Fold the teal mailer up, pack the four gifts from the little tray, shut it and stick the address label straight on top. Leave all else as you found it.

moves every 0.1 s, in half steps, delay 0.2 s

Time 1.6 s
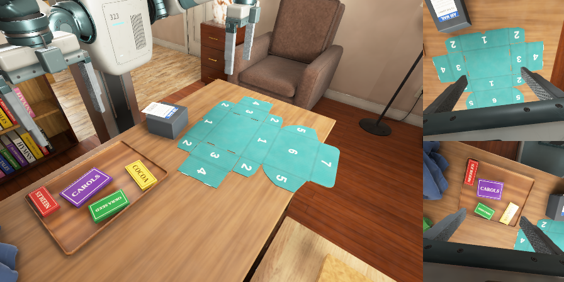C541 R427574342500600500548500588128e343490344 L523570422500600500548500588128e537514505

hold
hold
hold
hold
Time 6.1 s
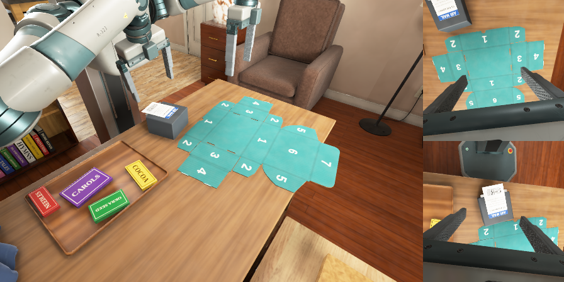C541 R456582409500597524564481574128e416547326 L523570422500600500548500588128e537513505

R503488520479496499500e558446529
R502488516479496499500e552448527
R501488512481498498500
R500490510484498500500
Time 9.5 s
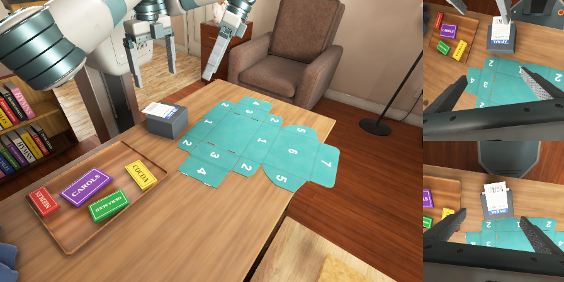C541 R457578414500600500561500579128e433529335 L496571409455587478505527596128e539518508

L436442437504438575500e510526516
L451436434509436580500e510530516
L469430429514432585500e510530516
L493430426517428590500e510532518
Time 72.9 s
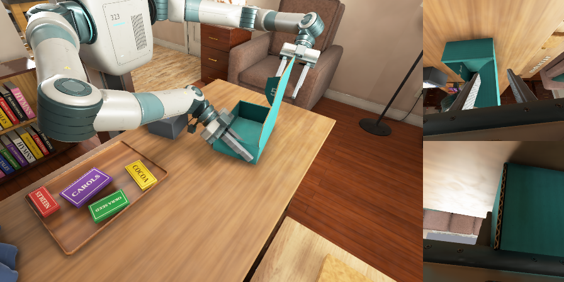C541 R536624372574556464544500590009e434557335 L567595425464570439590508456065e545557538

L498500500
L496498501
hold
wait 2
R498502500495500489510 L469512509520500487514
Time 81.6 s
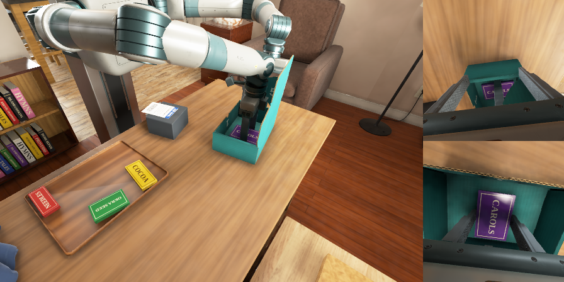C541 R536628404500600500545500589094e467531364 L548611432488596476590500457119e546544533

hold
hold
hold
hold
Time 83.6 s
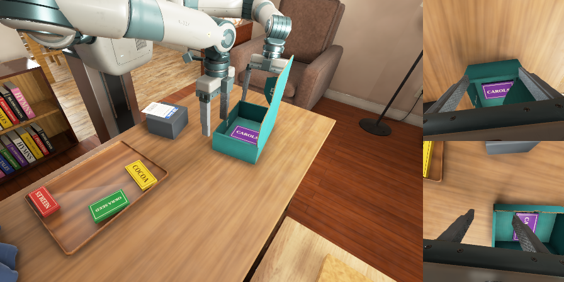C541 R498604382501600499557500582088e429512338 L548611432488596476590500457119e546544533

R322514401501530504500e309530433
R327522404500528502497e302544445
R335552410500522502500e308582453
R353576420500516502497e328598467
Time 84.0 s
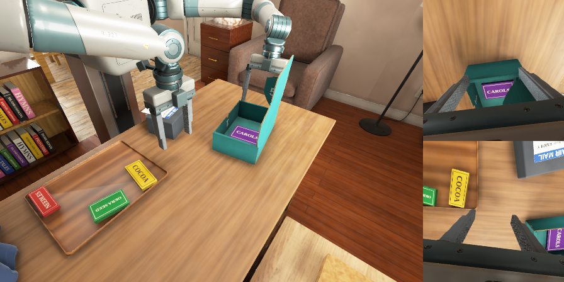C541 R466606364501600500571499570082e397515326 L548611432488596476590500457119e546544533

R396570445
R446540472499504502497
R482514492
R496502499499500502497
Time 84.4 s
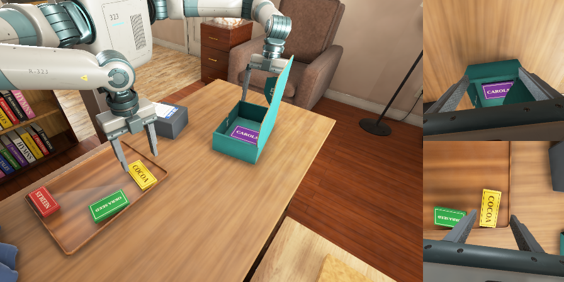C541 R450616355501600500574499567076e374528322 L548611432488596476590500457119e546544533

hold
R500500500500500500497
hold
R500510500500500500497
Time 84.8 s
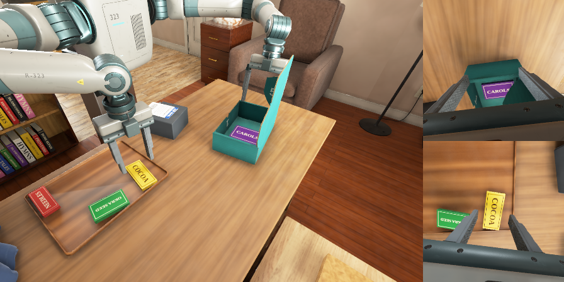C541 R449616355500600500574500567070e374529322 L548611432488596476590500457119e546544532

R500534498
R499556496
R500562498e511532495
R500552500e509538496
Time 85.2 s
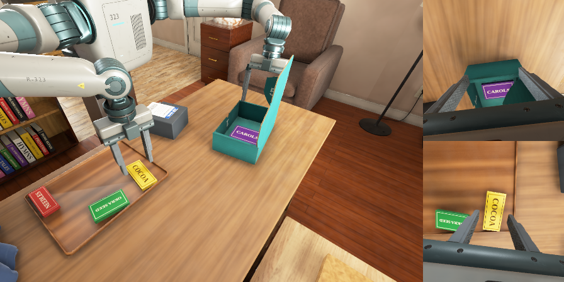C541 R449621355500600500575500567067e374530322 L548611432488596476590500457119e546544532

R500536502
R500520502
hold
R500502502
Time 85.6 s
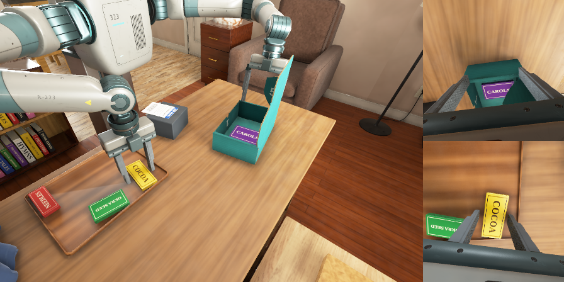C541 R449628354500600500574500567067e375535321 L548611432488596476590500457119e546544532

hold
R499500502500498500497
hold
R500500502500500500497
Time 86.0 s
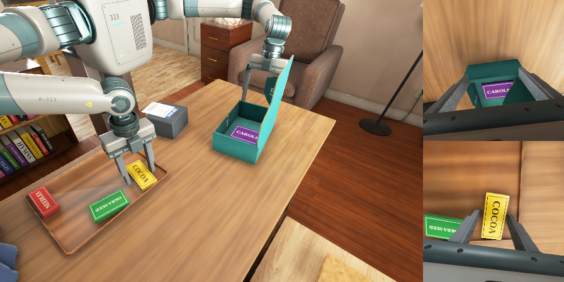C541 R449628354500600500574500567064e375536321 L548611432488596476590500457119e546544532

hold
R500498500500500500497
R500498500
R500498500500500500497
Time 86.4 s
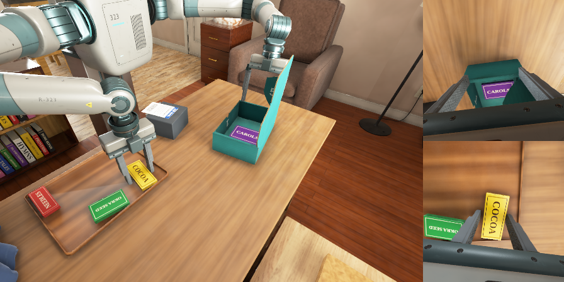C541 R449629355500600500574500567058e375536321 L548611432488596476590500457119e546544532

hold
R500500502498500500497
hold
R500500502500500500497
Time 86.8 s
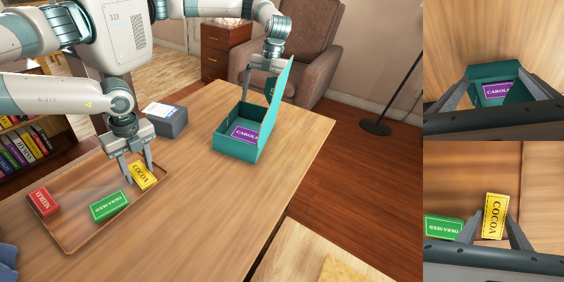C541 R449628354500600500574500567052e375536321 L548611432488596476590500457119e546544532

R500498502
R500498502500500500497
hold
hold
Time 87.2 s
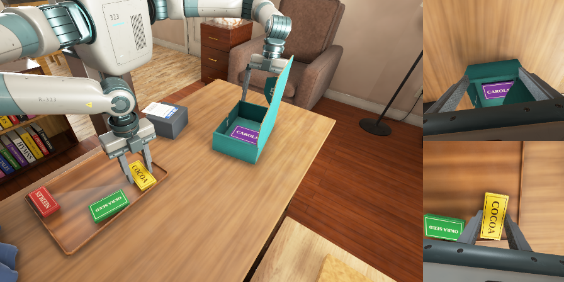C541 R449629354500600500574500567050e375536321 L548611432488596476590500457119e546544532

hold
hold
R500498502
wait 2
R513446509
R527398516
R555372534500496500500e553436508
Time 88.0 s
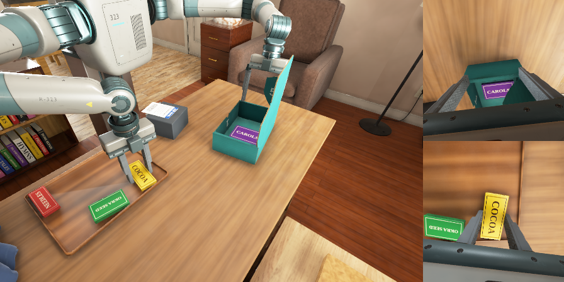C541 R449628355500600500574500567050e376535321 L548611432488596476590500457119e546544533

R581382548500494500500e592428513
R610414564500488502500e634432519
R627446575500484502500e657446528
R639472582500480500500e667458538
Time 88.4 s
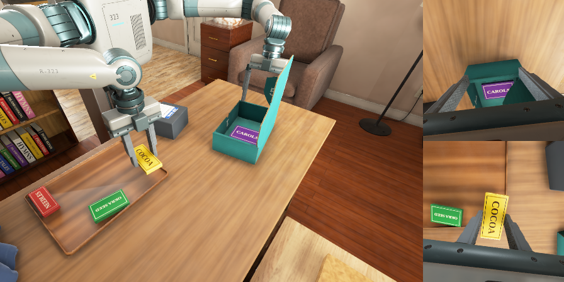C541 R459610360500600500573500569050e387525323 L548611432488596476590500457119e546544532

R642486585500478500500
R644490585500476498500
R644494587501474498500
R644496585501476498500e649496571
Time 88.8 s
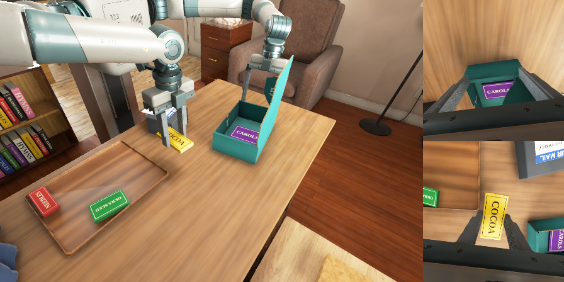C541 R484604374499600500563501577050e415519330 L548611432488596476590500457119e546544532

R644498585500478498500
R645500583500482498500
R645504583500484498500
R643514581500486498500e627528599
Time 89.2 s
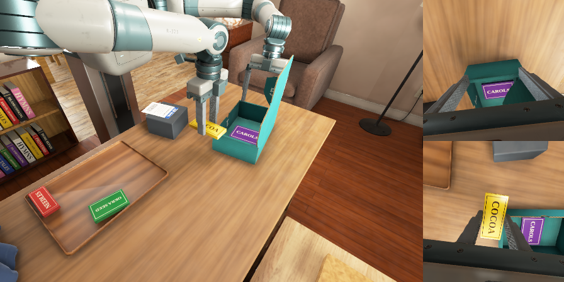C541 R508604388499600500553501585050e440518342 L548611432488596476590500457119e546544533

R636530577500486498500e617536602
R609568562e595552586
R577604545501494498500e571570563
R541606523e543570535
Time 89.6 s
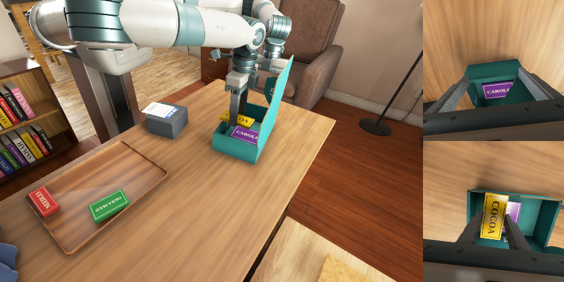C541 R528607400499600500546501589050e460523358 L548611432488596476590500457119e546544533

R518586506
R504554499
R500534498
hold
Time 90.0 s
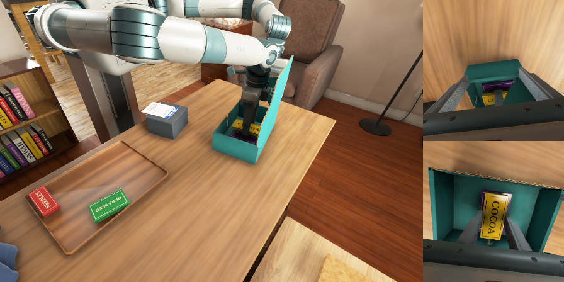C541 R536622404499600500545500589050e465533363 L548611432488596476590500457119e546544533

R500510498500500498514
hold
hold
hold
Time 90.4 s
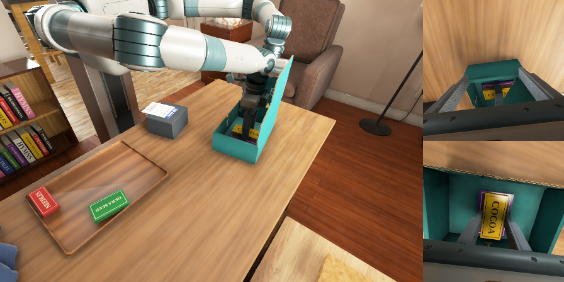C541 R536626404500600500545500589063e465534362 L548611432488596476590500457119e546544533

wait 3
R498500499
hold
hold
R500500498
hold
hold
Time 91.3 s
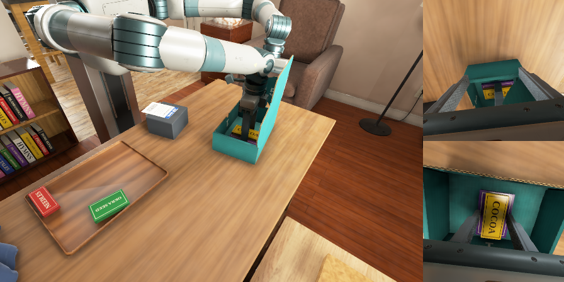C541 R536626404500600500545500589064e465534362 L548611432488596476590500457119e546544533

R498478500
R495452497
R483406490
R463378474500504502500e462426472
R427388445500508502500e430426441
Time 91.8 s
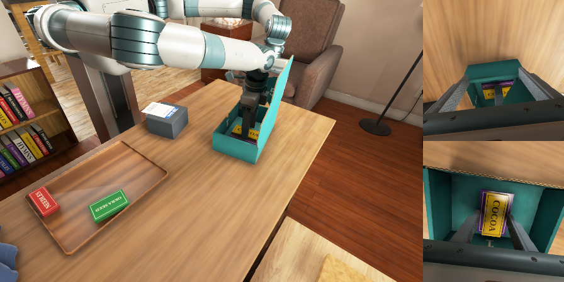C541 R535617403501600500545500589064e464531361 L548611432488596476590500457119e546544533

R392426417500512502500e399442413
R364464395500516502500
R354484387500518500505
R349494384500520502500
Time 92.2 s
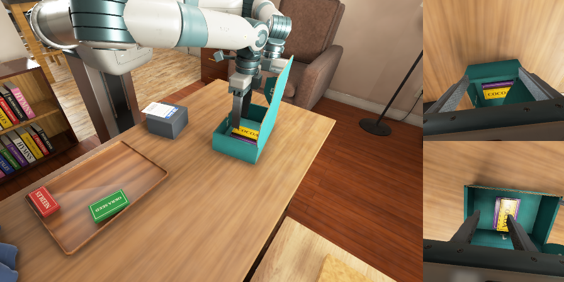C541 R520605392500600500550500587064e449520349 L548611432488596475590500457119e546544533

R347498386500522502509e344502408
R347502384500524502500e339506419
R347504386499524502509e331510429
R347506386500524502500e327520440
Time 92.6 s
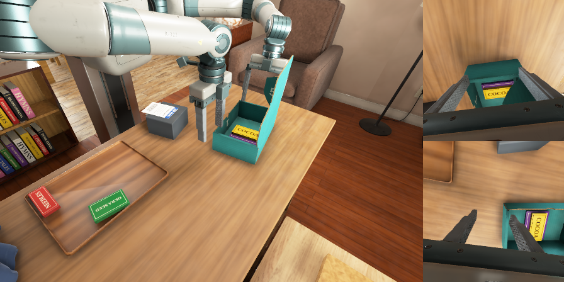C541 R496604373501600500560499580078e423519332 L548611432488596476590500457119e546544533

R347506386500522502509e322528452
R349506386500522502500e318536463
R347508386499520502509e320544477
R350510388499520502500e319548490
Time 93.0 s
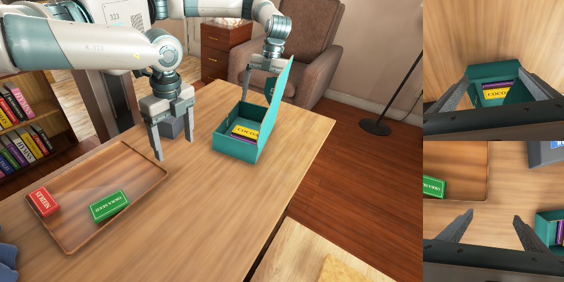C541 R471605354501600500570499572096e392523323 L548611432488596476590500457119e546544533

R352520389499520502500
R360548396500516502500
R375574407499512502500
R412566435
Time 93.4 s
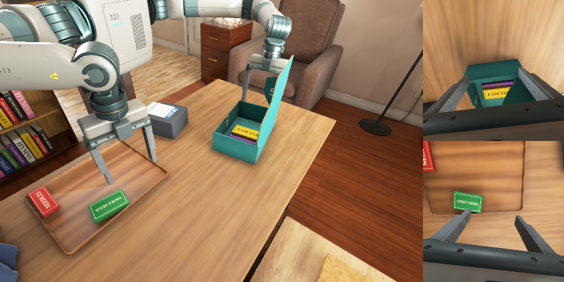C541 R444609334501600500578499563105e362532323 L548611432488596476590500457119e546544532

R453538466499504502500
hold
hold
hold
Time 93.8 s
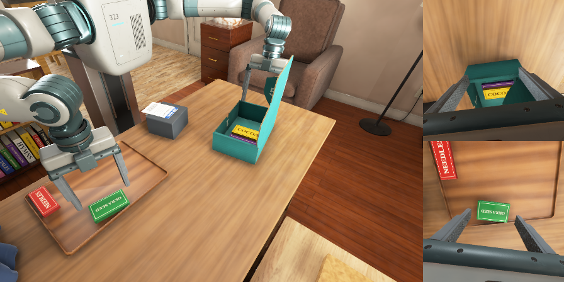C541 R435616328500600500579500561105e351539325 L548611432488596476590500457119e546544533

R502528500500496500500
R502554500500494500500
R502564500
R502556500
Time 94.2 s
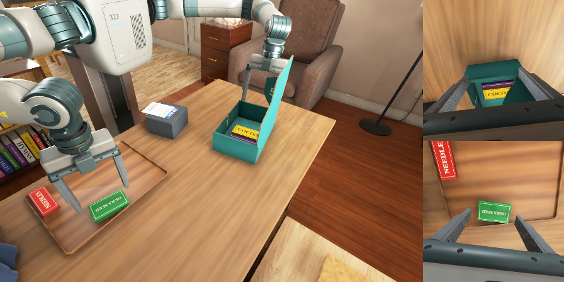C541 R435621328500600500578500563105e351540325 L548611432488596476590500457119e546544532

R500540502
R500524502
R500512502
hold
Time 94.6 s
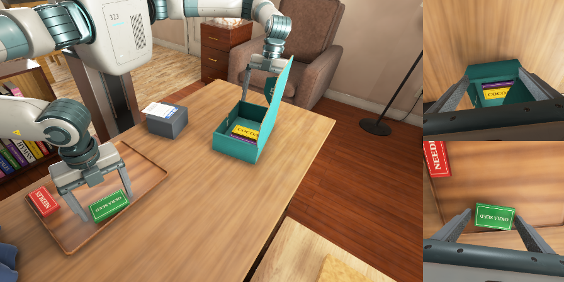C541 R435628328500600500578500563105e353541324 L548611432488596476590500457119e546544532

hold
R500498502500500500497
hold
hold
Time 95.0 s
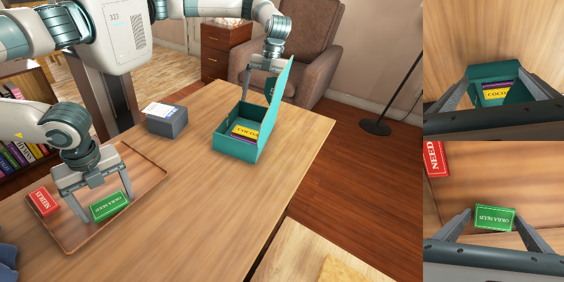C541 R435628328500600500578500563103e353541324 L548611432488596476590500457119e546544532

R500498500498500500497
hold
R500498502500500500497
hold
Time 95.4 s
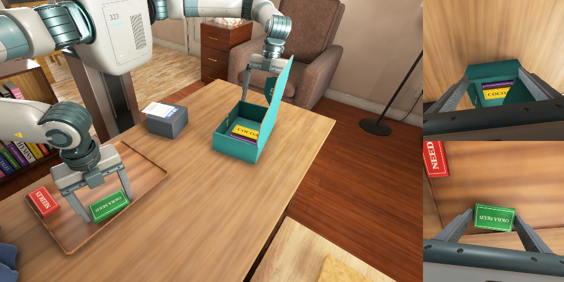C541 R435628327500600500578500563099e353541324 L548611432488596476590500457119e546544532

R500500502500500500497
hold
R500500502500500500497
R500498502
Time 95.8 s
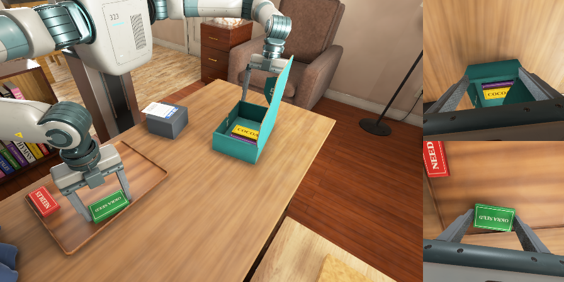C541 R435629328500600500578500563090e353541324 L548611432488596476590500457119e546544532

R500498502500500500497
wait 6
R502496501
hold
hold
R511444512e510480500
R526394523500498500500
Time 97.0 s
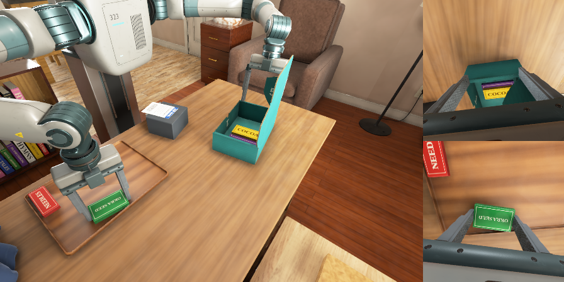C541 R436628328500600500578500563089e353541324 L548611432488596476590500457119e546544532

R558368546500496500500
R584382568500492502500
R612418588500488502500e633432487
R629452601500486502500e659432493
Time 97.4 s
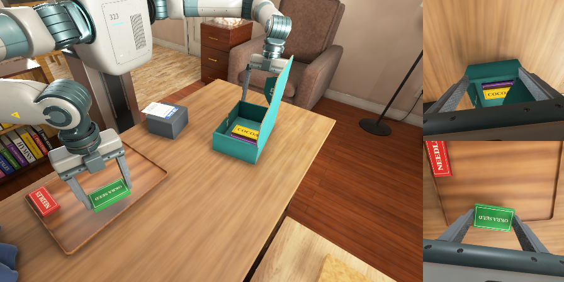C541 R441613332501600500577500564089e359534323 L548611432488596476590500457119e546544532

R637476607500484500500e671442502
R640488611500482500500e676452513
R640494611500482498500e677462526
R642496612501482498500e675468536
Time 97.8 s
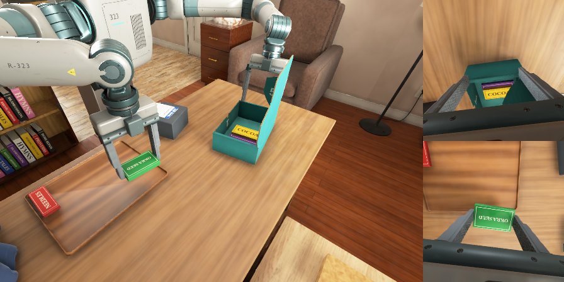C541 R465605350499600499570501571089e386524323 L548611432488596476590500457119e546544532

R642496612501480498500
R642494612501480498500
R641496610500478500500
R641498610500478500500e661494579
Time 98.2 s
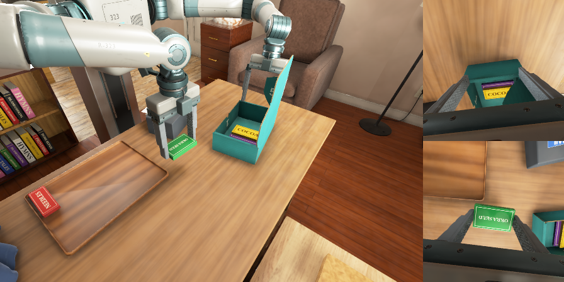C541 R485604365499600500563501577089e415519329 L548611432488596476590500457119e546544532

R641500610501480498500e655500588
R641502610501482498500e646506597
R641506610501482498500e640516604
R638516605500484498500e631524611
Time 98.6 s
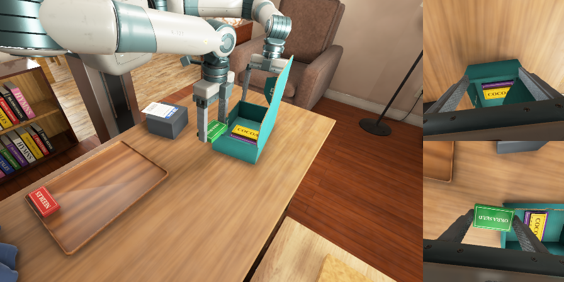C541 R509604383499600500554501584089e441519343 L548611432488596476590500457119e546544533

R618552591500486498500
R593588570
R555596542
R527580518
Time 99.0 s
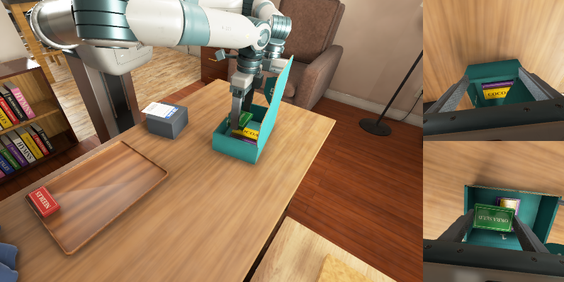C541 R531608400499600500546501589089e461525360 L548611432488596476590500457119e546544533

R509552502
R501532498
R500518498
R500508498500498498514
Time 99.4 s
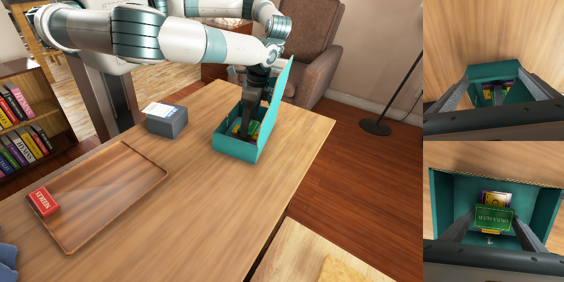C541 R536621404499600500545501589089e465532363 L548611432488596476590500457119e546544533

hold
hold
hold
hold
